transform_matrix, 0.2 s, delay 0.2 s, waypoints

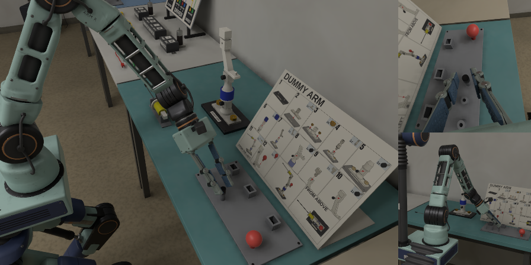R 491 -218 67, 23 -67 -71, -95 -33 0, 30. Base. Camera 203 -707 716, 32 70 -64, 91 -41 0
matrix: 0.227 -0.946 0.233 0.491 -0.669 -0.325 -0.668 -0.218 0.708 -0.005 -0.706 0.067; gripper: 0.030
base: 0.000 0.000 0.000

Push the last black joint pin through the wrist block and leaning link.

matrix: 0.226 -0.945 0.235 0.492 -0.669 -0.326 -0.668 -0.220 0.708 -0.006 -0.707 0.065
